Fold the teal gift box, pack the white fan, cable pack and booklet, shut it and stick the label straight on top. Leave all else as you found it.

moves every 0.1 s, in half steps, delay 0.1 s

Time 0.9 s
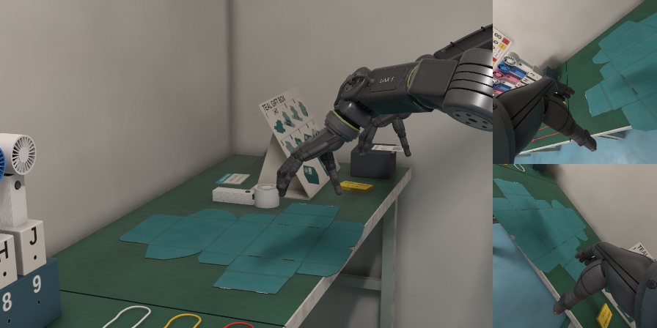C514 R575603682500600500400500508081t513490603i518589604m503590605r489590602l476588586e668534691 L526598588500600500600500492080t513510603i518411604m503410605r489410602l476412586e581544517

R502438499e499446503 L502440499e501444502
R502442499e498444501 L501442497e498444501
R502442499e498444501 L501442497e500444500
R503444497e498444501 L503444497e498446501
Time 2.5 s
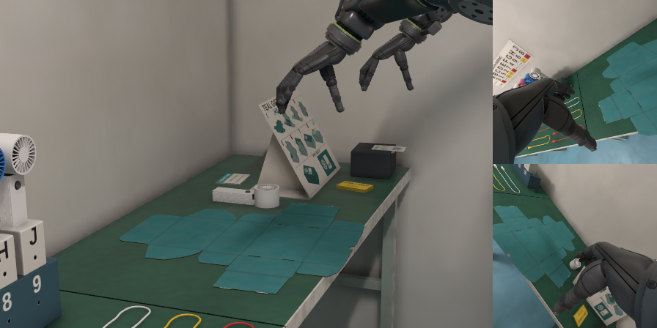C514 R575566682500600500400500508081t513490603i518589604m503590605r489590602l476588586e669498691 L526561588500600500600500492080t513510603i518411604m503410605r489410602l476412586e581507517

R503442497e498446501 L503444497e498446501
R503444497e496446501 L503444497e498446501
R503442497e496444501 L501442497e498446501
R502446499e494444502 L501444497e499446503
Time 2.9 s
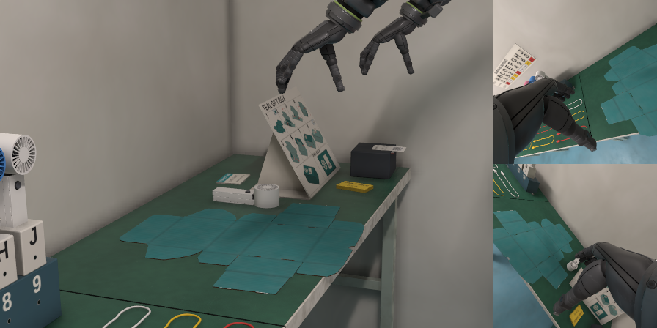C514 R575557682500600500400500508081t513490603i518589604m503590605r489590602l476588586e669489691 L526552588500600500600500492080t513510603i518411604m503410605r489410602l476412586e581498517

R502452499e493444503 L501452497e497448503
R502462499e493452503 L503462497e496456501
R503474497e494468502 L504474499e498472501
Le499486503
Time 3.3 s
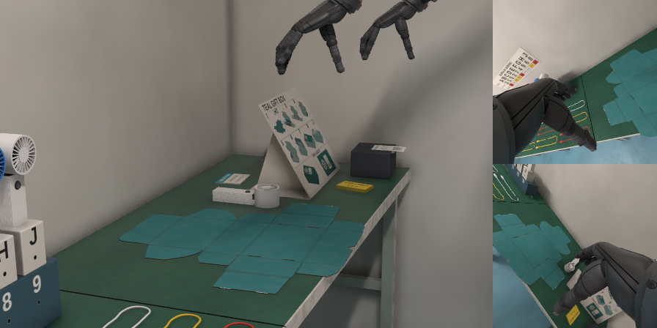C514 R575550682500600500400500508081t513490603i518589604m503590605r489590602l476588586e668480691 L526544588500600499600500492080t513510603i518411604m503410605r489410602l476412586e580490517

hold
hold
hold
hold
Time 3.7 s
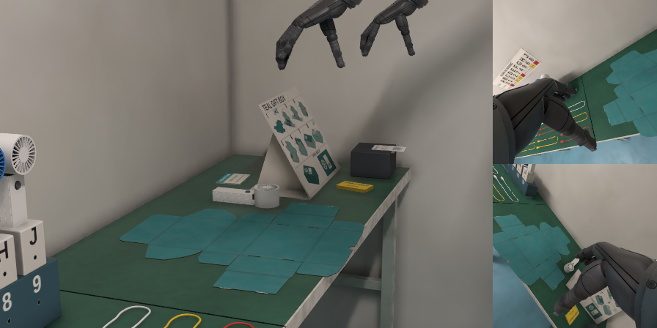C514 R575548682500600500400500508081t513490603i518589604m503590605r489590602l476588586e668478691 L526543589500600500600500492080t513510603i518411604m503410605r489410602l476412586e580488517

B505497494
B515492483
B526485470
R492504508 B536479459
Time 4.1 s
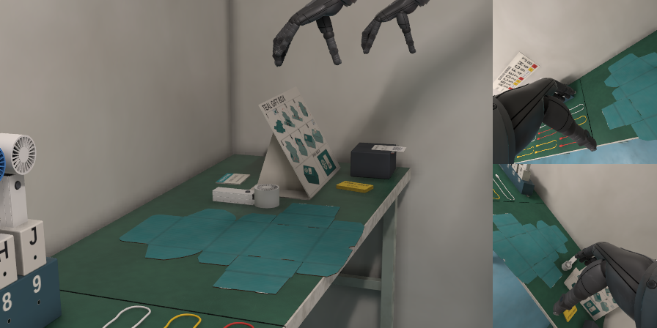C514 R576547686500600500401500512081t513490603i518589604m503590605r489590602l476588586e668478693 L524542595500600500599500488080t513510603i518411604m503410605r489410602l476412586e576488521

B542475452
B545473448
L503498501 B545473448
B541476452
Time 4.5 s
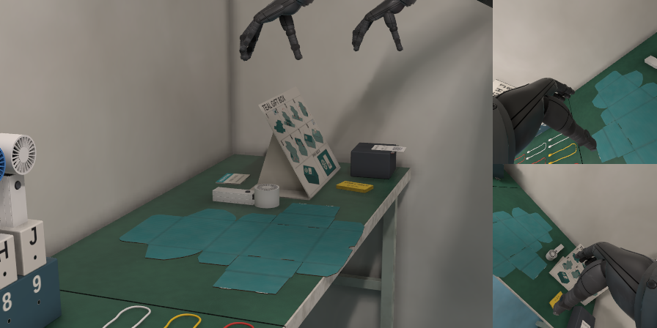C514 R574548714500600500404501526081t513490603i518589604m503590605r489590602l476588586e668478704 L509543632500600499596499474080t513510603i518411604m503410605r489410602l476412586e553488547

B534481460
B524486472
B512493486
hold
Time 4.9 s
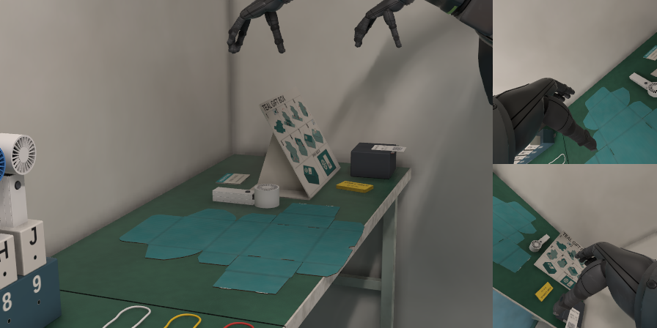C514 R578548733500600499407500537081t513490603i518589604m503590605r489590602l476588586e670478713 L504543658500600499593500463080t513510603i518411604m503410605r489410602l476412586e537488571

hold
hold
hold
hold
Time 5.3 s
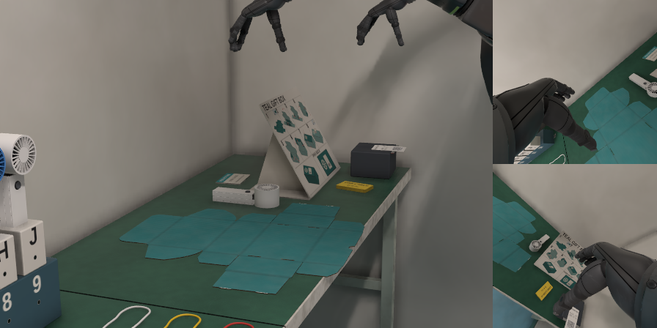C514 R579547731500600500407500537081t513490603i518589604m503590605r489590602l476588586e670478714 L505542656500600500593500463080t513510603i518411604m503410605r489410602l476412586e536488572

hold
hold
hold
hold
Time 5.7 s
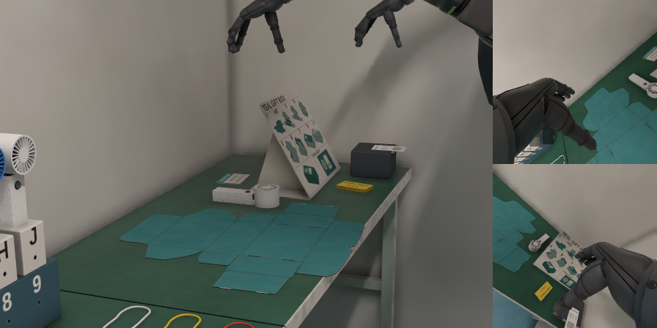C514 R578548732500600500407500537081t513490603i518589604m503590605r489590602l476588586e670478714 L504543657500600499593500463080t513510603i518411604m503410605r489410602l476412586e536488573

hold
hold
hold
E510509
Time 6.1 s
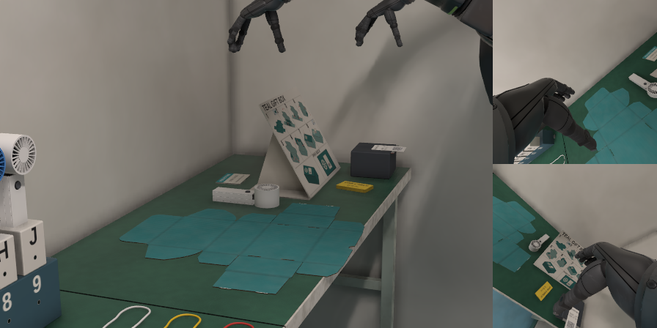C514 R578548732500600500407500537081t513490603i518589604m503590605r489590602l476588586e670478714 L504543657500600500593500463080t513510603i518411604m503410605r489410602l476412586e536488573

E531531
E554553
E562562
E549549
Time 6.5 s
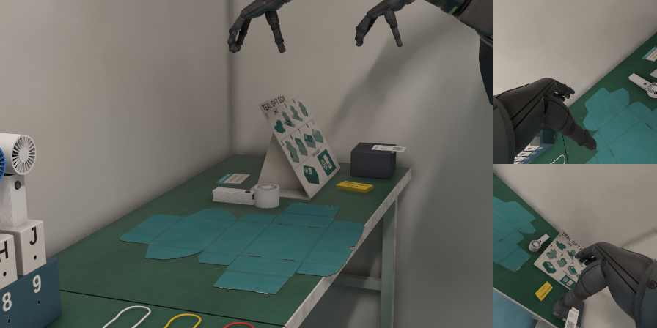C514 R578548732500600500407500537081t513490603i518589604m503590605r489590602l476588586e670478714 L504543657500600500593500463080t513510603i518411604m503410605r489410602l476412586e536488573

hold
hold
hold
hold
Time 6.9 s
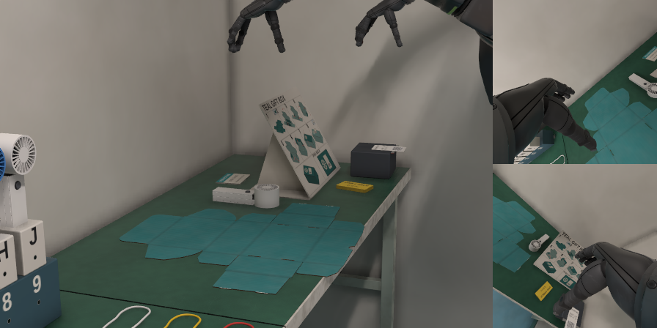C514 R578548732500600500407500537081t513490603i518589604m503590605r489590602l476588586e670478714 L504543657500600499593500463080t513510603i518411604m503410605r489410602l476412586e536488573

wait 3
L501502497
L500512496501502497500
L496532495502504495500e480538493
L493556492505508491500e468566485
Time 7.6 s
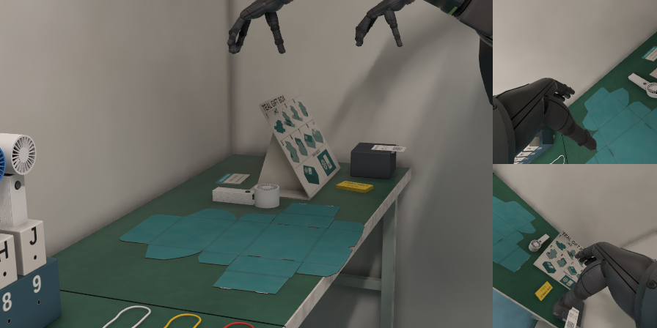C514 R578548732500600500407500537081t513490603i518589604m503590605r489590602l476588586e670478714 L504544657501600500593499463080t513510603i518411604m503410605r489410602l476412586e536488573

L487582488506510489500e458598476
L484606481508510488500e456622466
L479626470509508485500e460640456
L475644454510506487500e468662444
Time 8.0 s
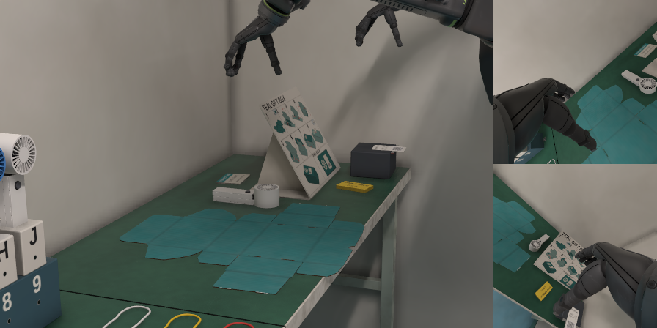C514 R578548732500600500407500537081t513490603i518589604m503590605r489590602l476588586e670478714 L502557656507600503591495458080t513510603i518411604m503410605r489410602l476412586e530501569

L472658436508502488500e484676433
L472670414507498491500e501678422
L472676395502492495500e521676414
L478676377498490496500e538660407
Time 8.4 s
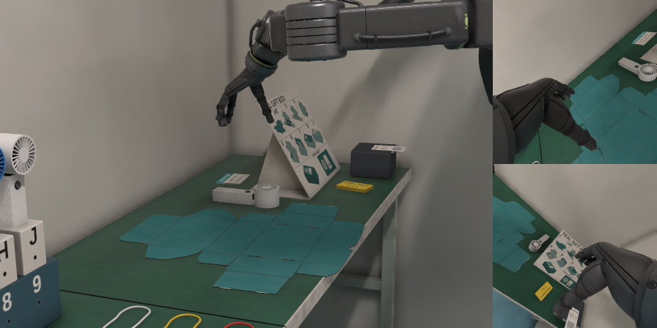C514 R578548732500600500407500537081t513490603i518589604m503590605r489590602l476588586e670478714 L498582646514599507590491456080t513510603i518411604m503410605r489410602l476412586e526527559

L484670364494486500500e552644405
L491658357488486503500e560622409
L498640358484488504500e563598416
L504616371484490504500e559576428
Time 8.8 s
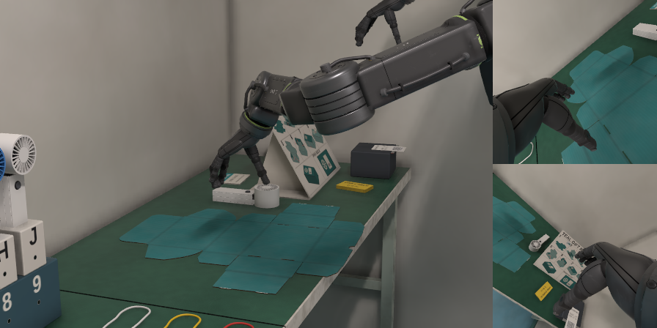C514 R578548732500600500407500537081t513490603i518589604m503590605r489590602l476588586e670478714 L495609626514599504592489463080t513510603i518411604m503410605r489410602l476412586e533551544

L506590392484492504500e550554443
L506562420488494503500e537536459
L506536450
L505518474494498502500
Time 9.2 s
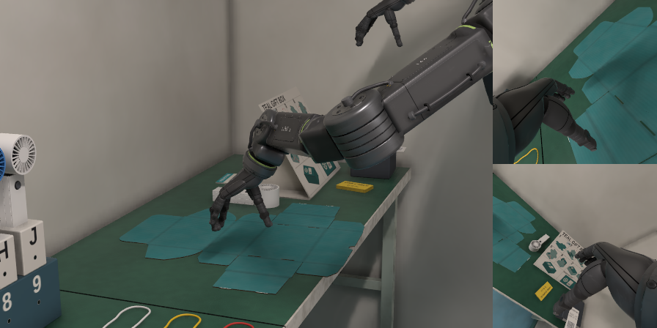C514 R578548732500600500407500537081t513490603i518589604m503590605r489590602l476588586e670478714 L496623609512599498594488468080t513510603i518411604m503410605r489410602l476412586e542561534

hold
L502502495498500501500
hold
hold
hold
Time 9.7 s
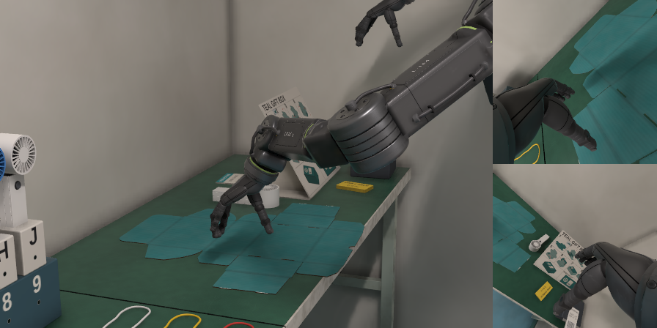C514 R578548732500600500407500537081t513490603i518589604m503590605r489590602l476588586e670478714 L496624607512599496594488468080t513510603i518411604m503410605r489410602l476412586e543563533

hold
hold
L502496499
hold
hold
L501498497
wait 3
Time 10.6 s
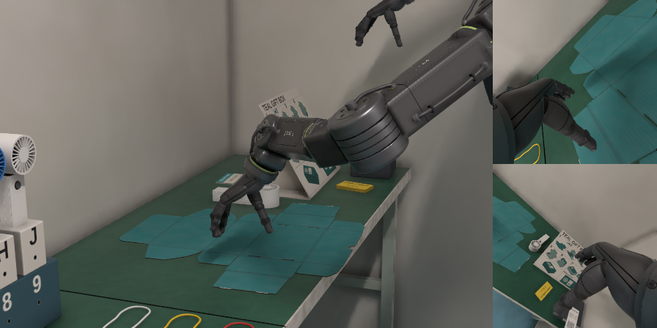C514 R578548732500600500407500537081t513490603i518589604m503590605r489590602l476588586e670478714 L496624607512599496594488468080t513510603i518411604m503410605r489410602l476412586e543562532

R500502500
R497508503501498502500e500522517
R491518510501496502500e502542532
R487528516502494504500e502562542
R481538523500492504500e497578551
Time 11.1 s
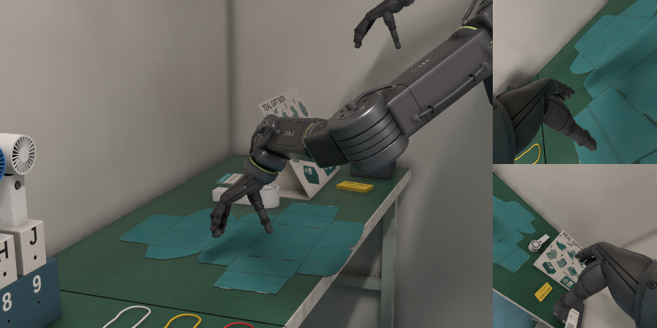C514 R577550733499600500406500535081t513490603i518589604m503590605r489590602l476588586e670480716 L496624607512599496594488468080t513510603i518411604m503410605r489410602l476412586e543562532

R474550526500492504500e494600559
R467562526500492506500e488620561
R459576525502492506500e482642561
R451588522502494506500e471658555
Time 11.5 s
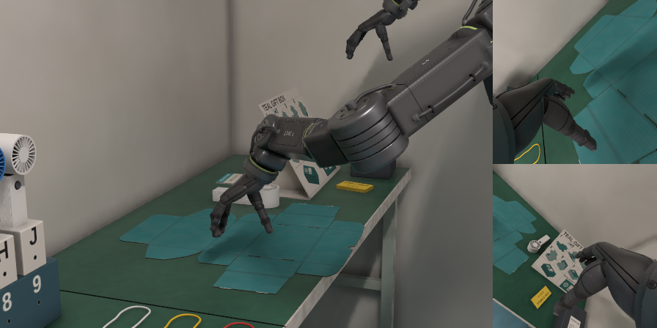C514 R573558737497600499405497531081t513490603i518589604m503590605r489590602l476588586e669495725 L496624607512599496594488468080t513510603i518411604m503410605r489410602l476412586e543562532

R442602517502496506500e461676546
R436614507502498506500e452690530
R429622494
R421628476
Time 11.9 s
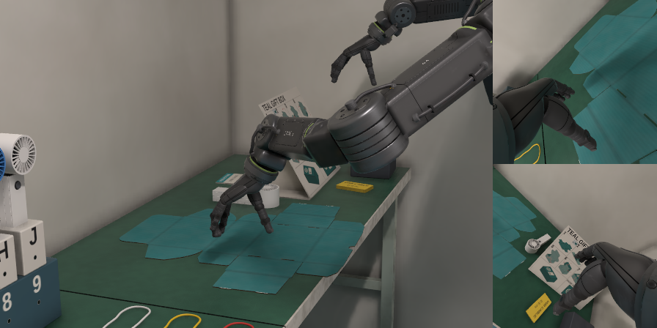C514 R563574740494600500404495529081t513490603i518589604m503590605r489590602l476588586e664521732 L496624607512599496594488468080t513510603i518411604m503410605r489410602l476412586e543562532

R414632457500502500500e411698472
R409630442499504498500e402692449
R409626429500504496500e395680428
R411620415499506492500e393662412
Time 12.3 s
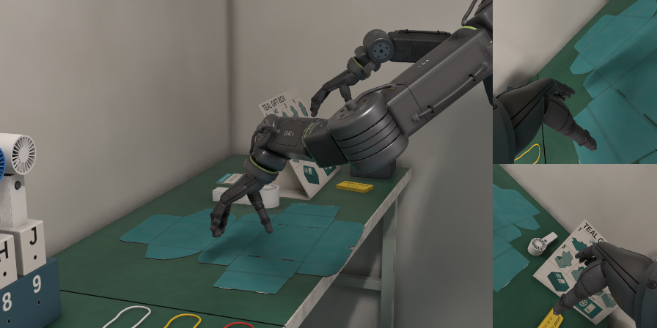C514 R550595735495600499405495530081t513490603i518589604m503590605r489590602l476588586e652552730 L496624607512599496594488468080t513510603i518411604m503410605r489410602l476412586e543562532

R415610403500506489500e392642399
R421600392499504487500e395620390
R427584385499502487500e400598387
R437570381498500486500e409578388
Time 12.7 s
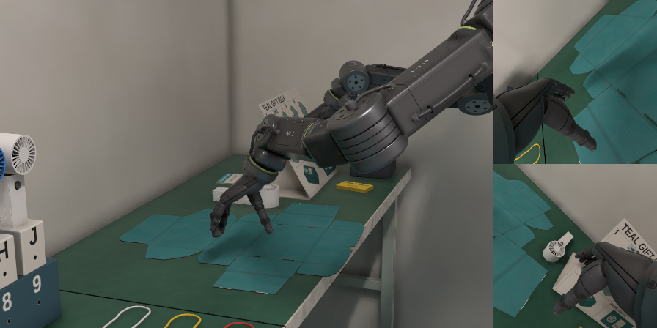C514 R536613720501600498405502532081t513490603i518589604m503590605r489590602l476588586e635575715 L496624607512599496594488468080t513510603i518411604m503410605r489410602l476412586e543562532

R447554386498500486500e418560395
R455542395499500487500e431546405
R466530410498500490500e443532419
R475520428499498492500e457520437
